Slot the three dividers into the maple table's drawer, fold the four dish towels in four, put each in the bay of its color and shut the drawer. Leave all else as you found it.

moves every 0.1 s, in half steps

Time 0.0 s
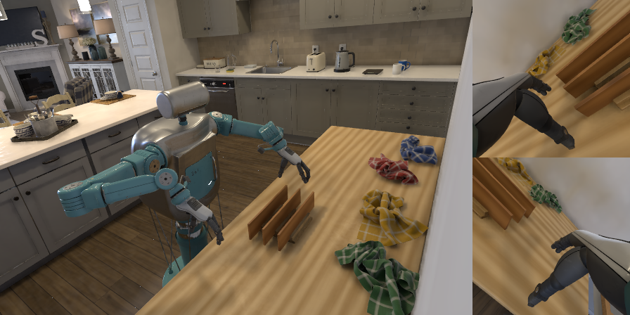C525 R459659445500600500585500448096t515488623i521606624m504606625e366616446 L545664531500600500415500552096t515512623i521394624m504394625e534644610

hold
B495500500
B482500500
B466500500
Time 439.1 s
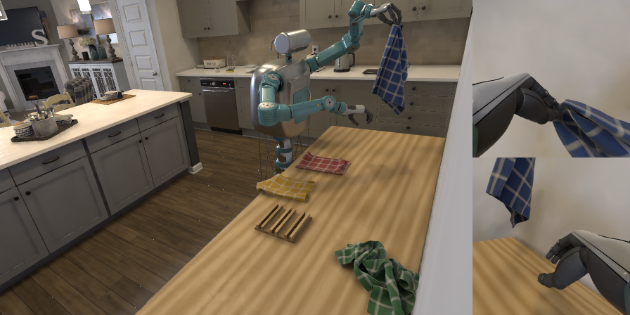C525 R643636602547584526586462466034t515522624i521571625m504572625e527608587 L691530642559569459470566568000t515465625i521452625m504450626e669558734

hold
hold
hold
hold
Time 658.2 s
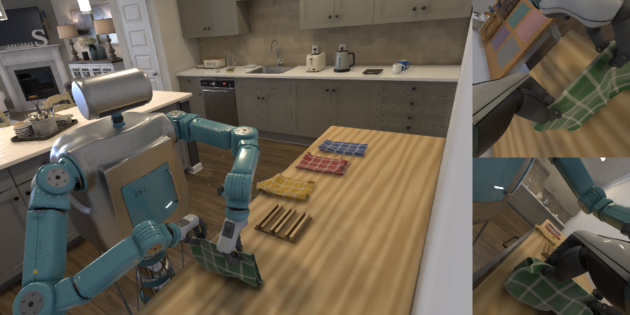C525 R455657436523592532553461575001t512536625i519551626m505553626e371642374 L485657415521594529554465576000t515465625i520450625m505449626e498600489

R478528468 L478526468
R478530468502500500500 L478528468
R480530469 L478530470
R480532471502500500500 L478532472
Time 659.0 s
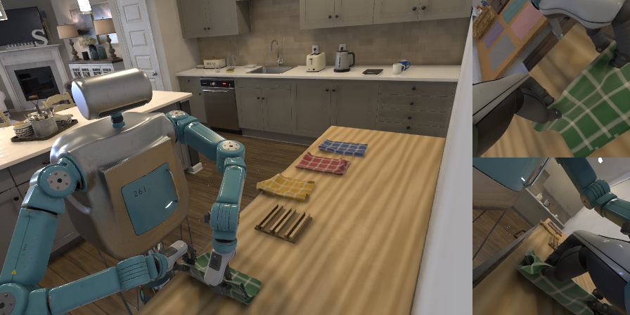C525 R446671423524591534553459574001t512536625i519551626m505553626e356641373 L476671402522593530553463576000t515465625i520450625m505449626e486607475

R481536475 L483536475502500500500
R483538475 L483536475
R483538477502500500500 L483538477
R486538478 L486538478500502498500
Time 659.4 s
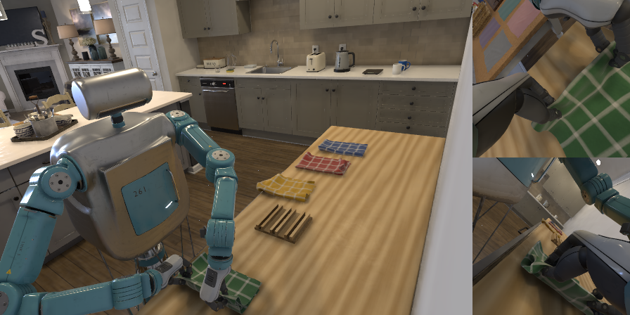C525 R442679418525590535552457573001t512536625i519551626m505553626e350641374 L472679397522592531553462575000t515465625i520450625m505449626e477611469

R486536482 L486536482
R490528488 L489526486500500498500
R494516491 L494516491
R497508496 L499508496
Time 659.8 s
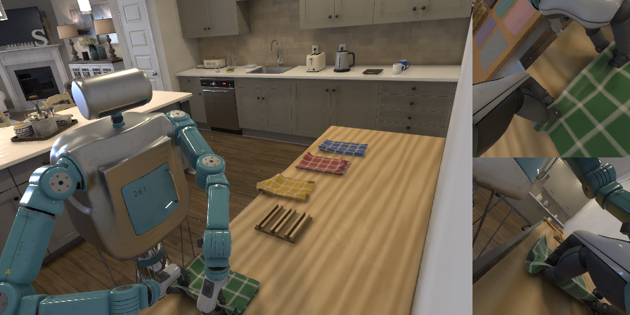C525 R440683416525590536552457573001t512536625i519551626m505553626e348642376 L470684395523592532553461575000t515465625i520450625m505449626e469613465

hold
hold
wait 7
R502498500 L502500502
Rt504516494i501491496m500496497 L502498500t502483494i501507497m500504497
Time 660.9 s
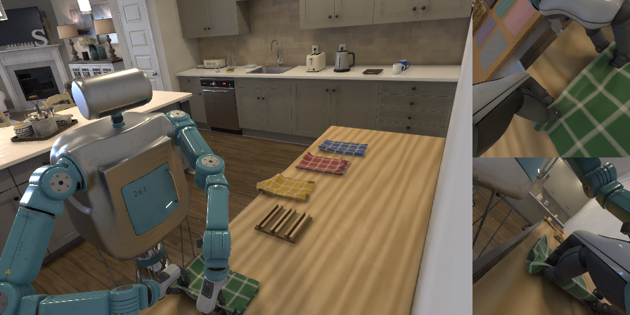C525 R440684415525590535552457574001t512536625i519551626m505553626e348642376 L470684395523592531553461575000t515465625i520450625m505449626e468613465

R500496500t503502498i502505500m499507499 L502496500t501497497i502492501m499492499
Rt503489500i502517500m499514500 L502494500t500510499i501483501m499484500
R500496500t502485500i501519500m500511499 L502494500t500514499i500482500m500487499
R500496500t501485501m500513500 L500494500t500514501i499485500m500486500
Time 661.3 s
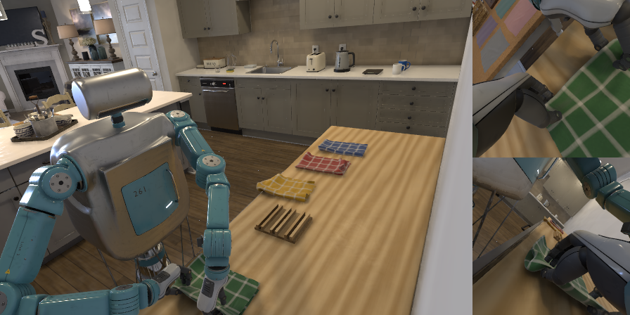C525 R440683416525590535552457574020t515529624i521565626m504564625e348641375 L471683395523592531553461575020t515471624i521436626m504436625e469613465

Rt500493500 Li500492499m500492500
Rt500498500m500505500 Lt500502500
Lm500499500
hold
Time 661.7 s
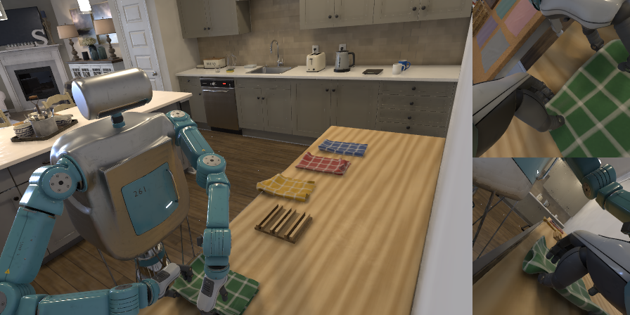C525 R440683415525590535552457574034t515522624i521571626m504571625e348641375 L471682395523592531553461575034t515478624i521429625m504429625e469613465

hold
hold
hold
R500496498 L498496498
R497490494 L495492495
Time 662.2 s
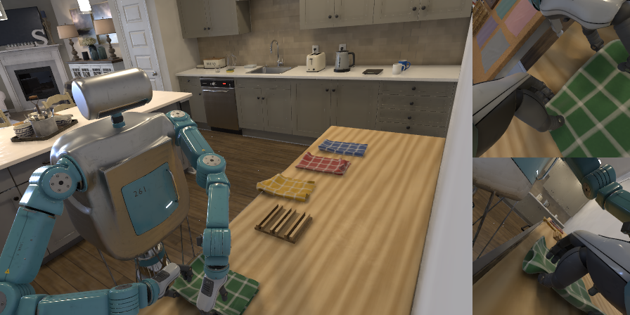C525 R440682415525590535552457574034t515522624i521571626m504571625e348641375 L470682394523592531553461575034t515477624i521428625m504429625e469612465

R491482487498500500500 L492484489498500502500
R489476484496500503500 L489476486
R487466484494500503500 L489468486494500503500
R489460484493500505500 L491460487491500506500
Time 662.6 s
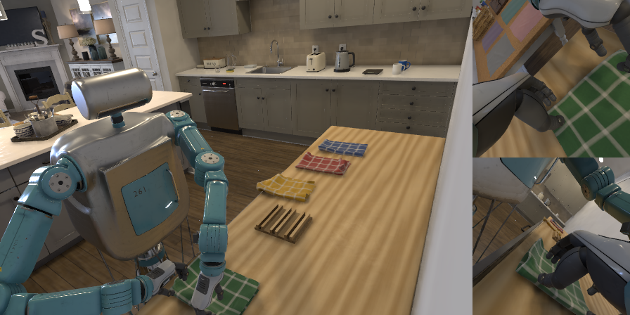C525 R437676412523592532553460575034t515522624i521571626m504571625e346637373 L468676391521593529554464576034t515477624i521428625m504429625e468610464

R493454483491502508500 L499454496489498506500e546480520
R497450482489506508500 L507452505489494506500e559478533
R501450482489510508500 L516452521487488507500e575482551
R506452480489516508500 L523454536485484507500
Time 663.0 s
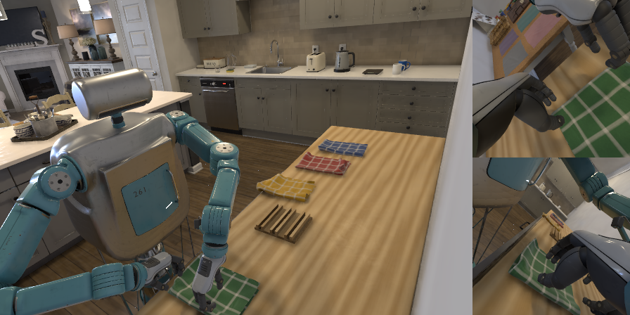C525 R437666407519595524560470574034t515522624i521571626m504571625e346630368 L470666394515597521550474582034t515477624i521428625m504429625e481606471

R512458477491522508500 L534458552487478505500
R516464475493526507500 L540464562486474503500
R519468470495530507500 L546468569488470502500
R521468472495534507500 L546470573488468502500e561482596
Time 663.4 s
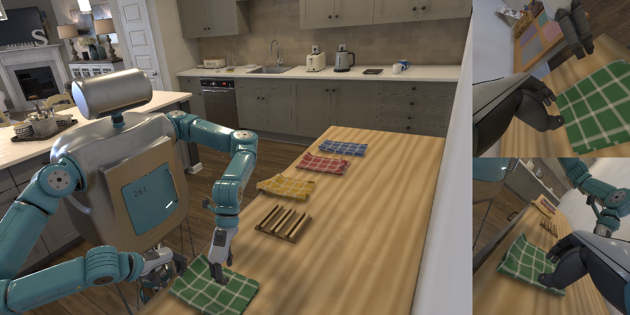C525 R440659402517597517573476564034t515522624i521571626m504571625e346625365 L477659405511598514536483592034t515477624i521428625m504429625e497604489

R521468472495534505500 L547470575488468500500
R521470470495534505500 L547470575490468500500
R521472470495534505500 L549470574490468500500
R523470469495534505500 L549470574490468500500
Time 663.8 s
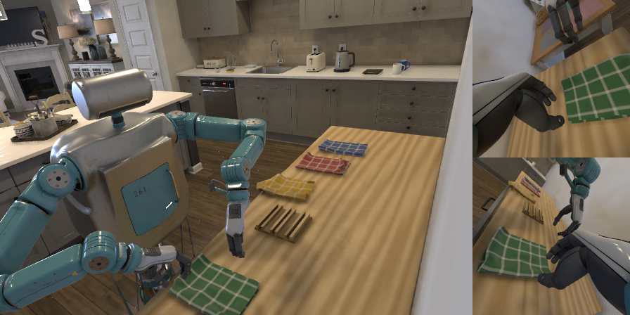C525 R445652395516598508589482542034t515522624i521571626m504571625e348623363 L489652422508599507510493599034t515477624i521428625m504429625e507601510

R523470471495534505500 L547470575490468500500
R521470472493532507500 L546470573490468500500
R521470472493532507500 L548472572490468500500
R523470469495534505500 L549472574490468500500e497488592
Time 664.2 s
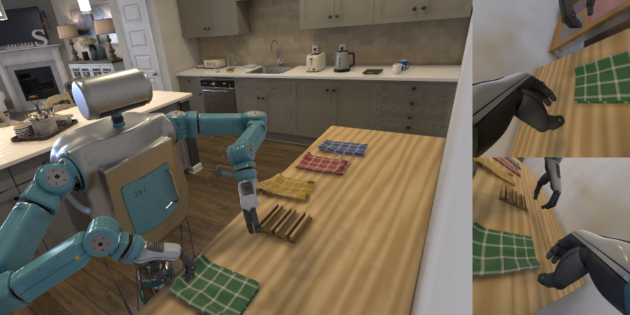C525 R449645388512599500597488519034t515522624i521571626m504571625e354623362 L499646438508600500486501599034t515477624i521428625m504429625e509599530

R521472472495532505500 L546472573490468500500e493486589
R519474474495530505500 L541474567490472500500e487488582
R515480481495522505500 L532482549492478500500
R510486488496514503500 L522488530496486499500
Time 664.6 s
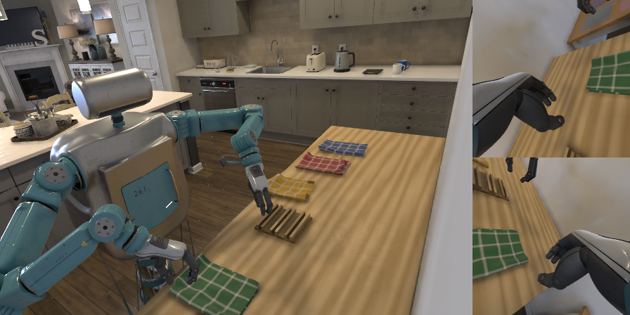C525 R453640383508600495600492501034t515522624i521571626m504571625e362622361 L507641450508599494467508594034t515477624i521428625m504429625e507597547

L511494514
R501500496500502500500 L503498504500498500500
hold
R500500500
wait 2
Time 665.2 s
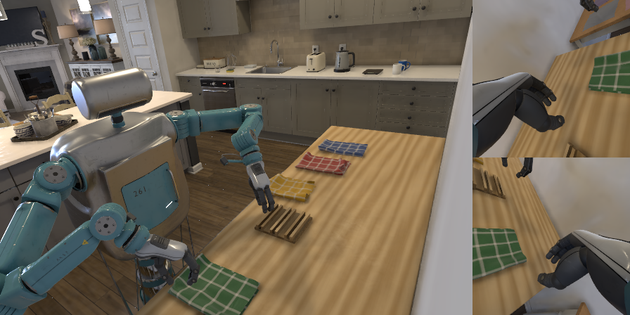C525 R453640382508600495600492499034t515522624i521571626m504571625e363622361 L508640451508599494466509593034t515477624i521428625m504429625e507597549

hold
R500500502
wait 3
B498501500
B491503500
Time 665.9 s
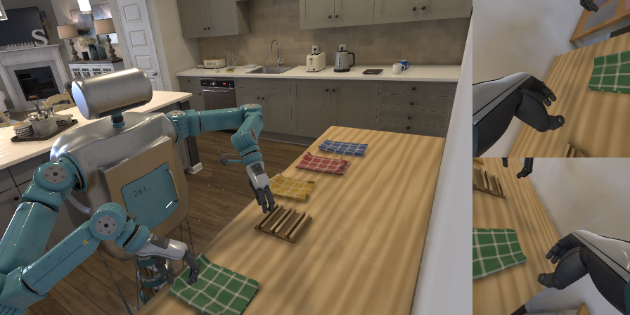C525 R453640383508600495600492499034t515522624i521571626m504571625e363622361 L508640451508599494466508594034t515477624i521428625m504429625e507597549

B481505500
B470507500
B461509500
B454512499
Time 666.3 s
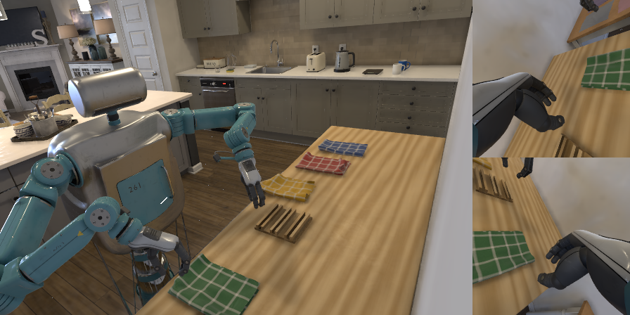C525 R445640392508600495600492499034t515522624i521571626m504571625e355622370 L500640460508599494466508594034t515477624i521428625m504429625e498597558

B447513499
B442514500
B438515500
B436516499
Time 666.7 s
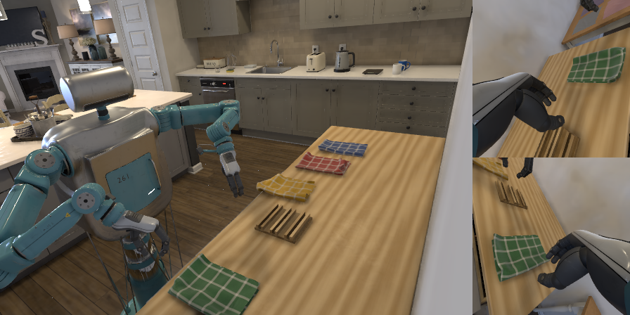C525 R427640411508600495600492499034t515522624i521571626m504571625e337622390 L483640480508599494466508594034t515477624i521428625m504429625e481597578

B436516499
B437516500
B440515500
B444514499
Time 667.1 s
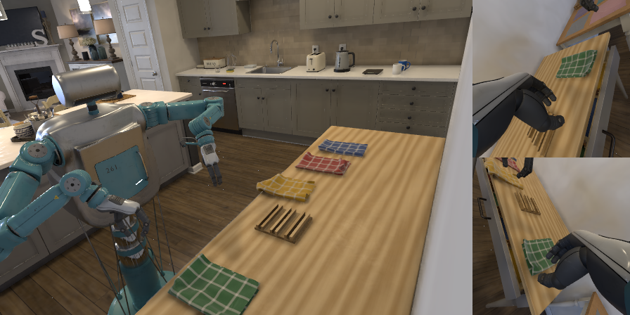C525 R408640433508600495600492498034t515522624i521571626m504571625e318622412 L464640502509599494466509594034t515477624i521428625m504429625e463597599

B449513499
B456511500
B465509500
R502502498 B474506500
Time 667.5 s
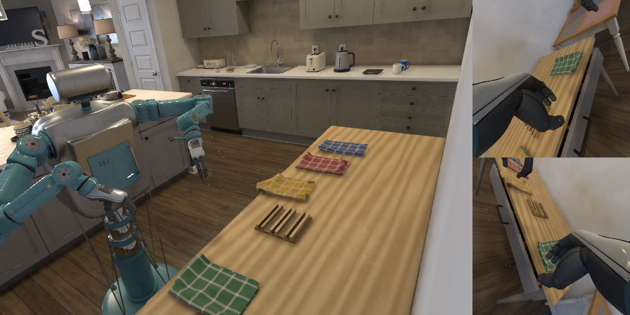C525 R394640449508600494600492498034t515522624i521571626m504571625e305622427 L450640517509599494466509594034t515477624i521428625m504429625e449597615

B483504500
B493502500
hold
hold
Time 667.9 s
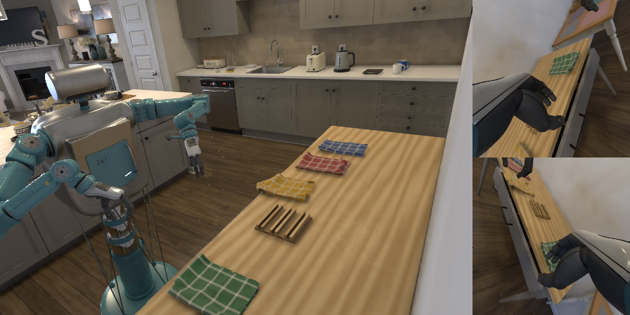C525 R392640452508600495600492498034t515522624i521571626m504571625e301622431 L447640520509599494466509594034t515477624i521428625m504429625e446597618

hold
hold
hold
hold
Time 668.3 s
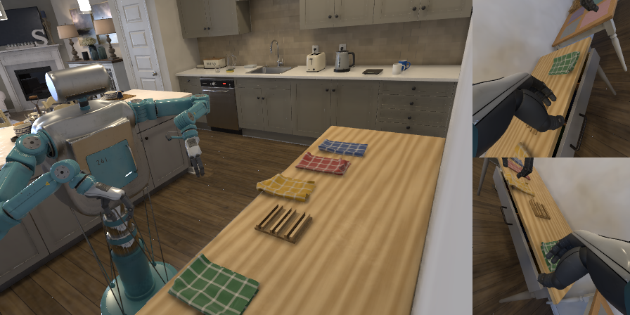C525 R392640452508600495600492498034t515522624i521571626m504571625e302622431 L447640520509599494466509594034t515477624i521428625m504429625e446597618

hold
R500508500e502508500 L500508500e500520498
R500522500e502524500 L500522500e502546498
R502536500e504540497 L502538500e503568495
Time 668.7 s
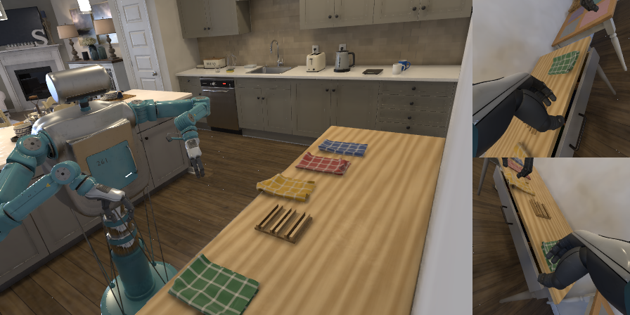C525 R392642452508600495600492498034t515522624i521571626m504571625e302625431 L447643520508599494466508594034t515477624i521428625m504429625e446601618

R502548498e504548497 L502548500e503578495
R502556498e500552498 L500558500e503582495
R500550500500500500500e501548496 L500552500e503572495
R500546500e503546495 L500546500500500502500e505566495
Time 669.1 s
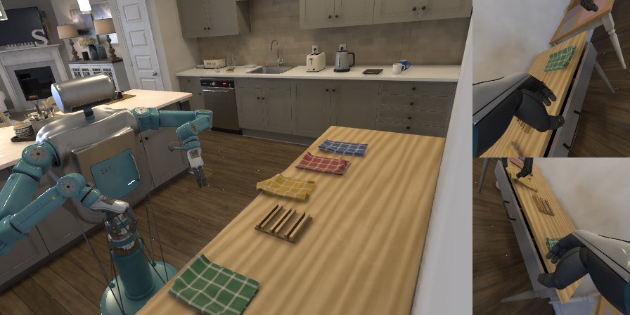C525 R392652452508600495600492498034t515522624i521571626m504571625e302635430 L447653520508599494466508594034t515477624i521428625m504429625e447618617

R500542500e505544493 L500542500e505562495
R500544500e505544493 L500542500e507562495
R500544500e505546493 L500544500e505564493
R500544500e505546493 L500544500e505564493
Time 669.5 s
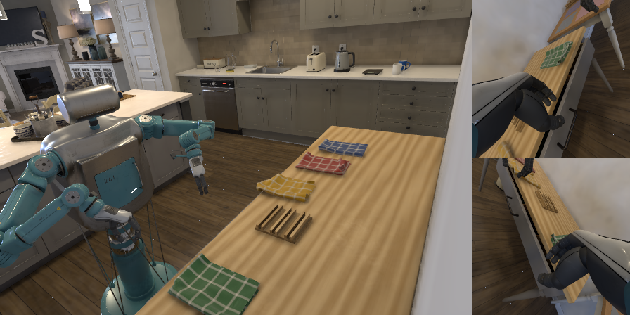C525 R392663452508600495600492498034t515522624i521571626m504571625e303645429 L448663520507600494466508594034t515477624i521428625m504429625e448632616

R500542500e505544493 L500542500e505564493
R498534500e507542493 L498534500500500498500e506562491
R498520500e508534490 L498522500e506554489
Le502534491
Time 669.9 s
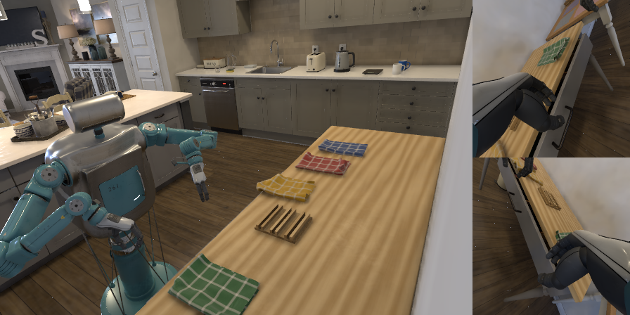C525 R392670452508600495600492498034t515522624i521571626m504571625e304654427 L447670520508599494466509594034t515477624i521428625m504429625e449645615

hold
R498500502
hold
hold
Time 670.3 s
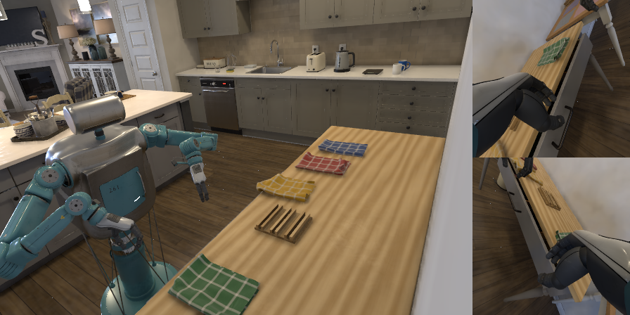C525 R392670452508600495600492498034t515522624i521571626m504571625e304654427 L447670520508599494466509594034t515477624i521428625m504429625e449646614

L502506502496498499500t500504500i500496500m500496500
L505512503491496498500
L509524506485494495500
L516534507478490492500
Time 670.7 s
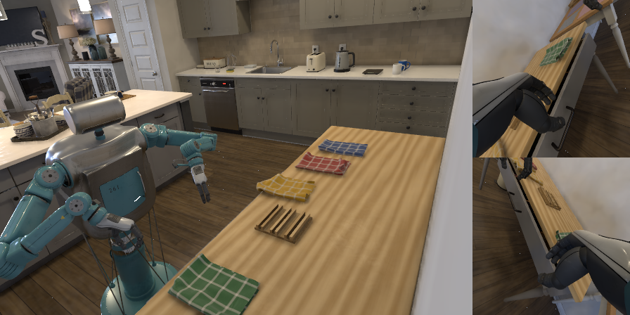C525 R392670452508600495600492498034t515522624i521571626m504571625e304654427 L449673521511599488464515592041t515481624i521425625m504425625e447648618

L518538509472488491500
L516540509470488490500
L516542511471488489500
L516542511471488489500
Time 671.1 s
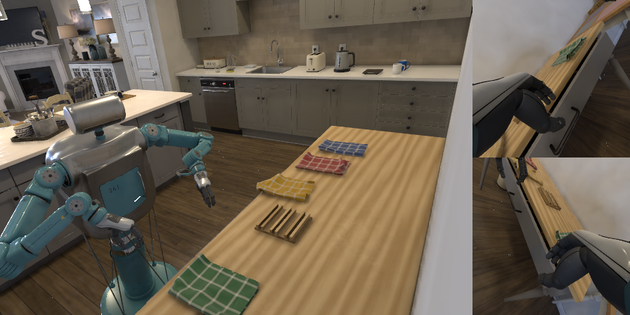C525 R392670452508600495600492498034t515522624i521571626m504571625e304654427 L453681522519593469458536583041t515481624i521424625m504425625e440652630

L518544509471488489500
L518544509470490490500
L516544509470490490500
L516544509471488489500
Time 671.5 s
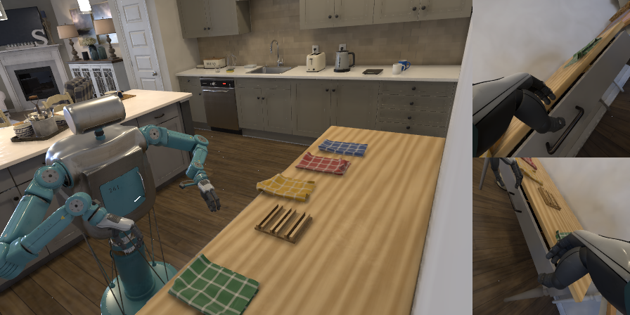C525 R392670452508600495600492498034t515522624i521571626m504571625e304654427 L456688523527584453455554571041t515481624i521424625m504425625e430660636

L518542507471488489500
L518542507471488489500
L518542507470488490500
L516542507470488490500
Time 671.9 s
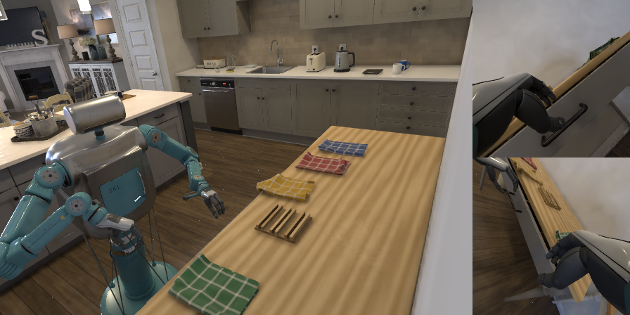C525 R392670452508600495600492498034t515522624i521571626m504571625e304654427 L460697524537570439454571554041t515481624i521424625m504425625e410678635

L516542509476488490500
L514540508480488492500
L509534506482490493500
L505524503487494496500
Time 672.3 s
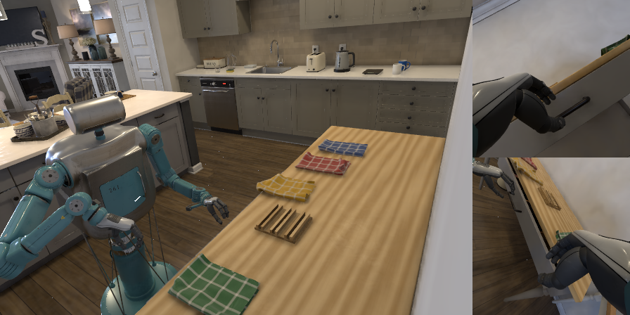C525 R392670452508600495600492498034t515522624i521571626m504571625e304654427 L464705525547555431455582535041t515481624i521424625m504425625e379694616

L502510500491496498500
L502502500
hold
hold
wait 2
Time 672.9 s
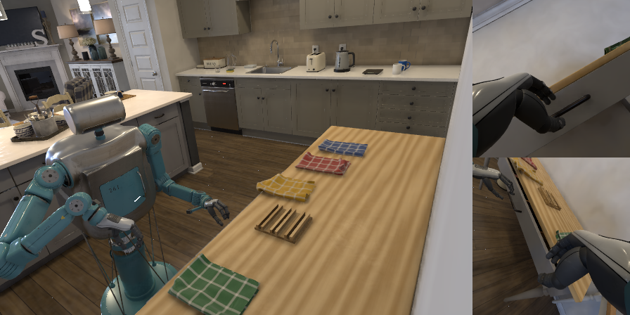C525 R392670452508600495600492498034t515522624i521571626m504571625e304654427 L464707525549552430456584531041t515481624i521424625m504425625e375696610

hold
L502498498
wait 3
L500502498
L503504493
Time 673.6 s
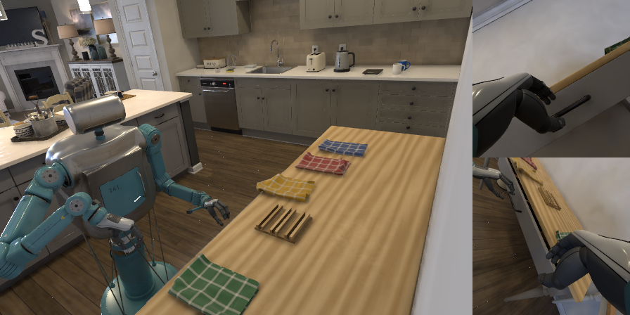C525 R392670452508600495600492498034t515522624i521571626m504571625e304654427 L465707525549552430456584531041t515481624i521424625m504425625e375696609

L506508489
L509510484
L513514481
L512514479
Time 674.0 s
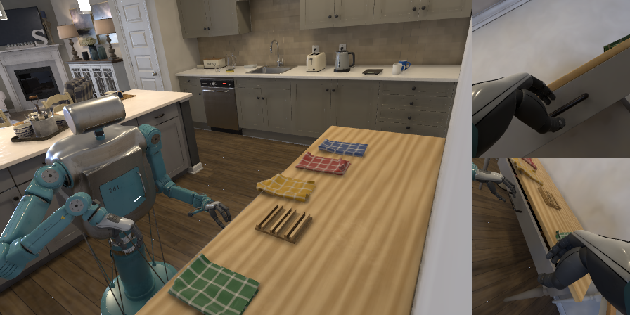C525 R392670452508600495600492498034t515522624i521571626m504571625e304654427 L467709522549552429456584531041t515481624i521424625m504425625e377697605

L512514479
L511512482
L508510488
L505506493
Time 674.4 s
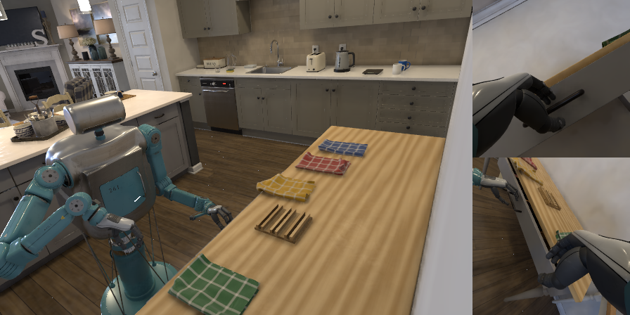C525 R392670452508600495600492498034t515522624i521571626m504571625e304654427 L469711518549552429456584531041t515481624i521424625m504425625e378697600

hold
hold
hold
Lt500495500i500505500m500505500
hold
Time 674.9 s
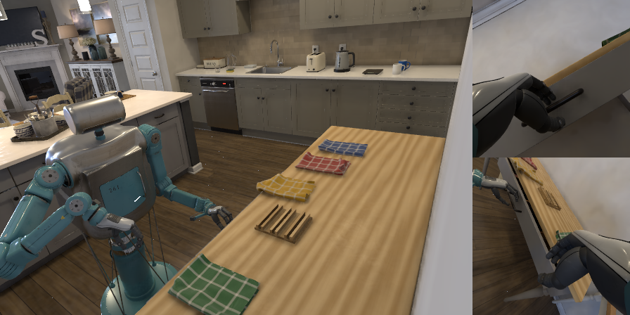C525 R392670452508600495600492498034t515522624i521571626m504571625e304654427 L469712518549552430456584531037t515479624i521427625m504427625e378697600

Li500505500m500505500
Lt500497500i500505500m500505500
Lt500497500i500505500m500505500
Li500505500m500505500
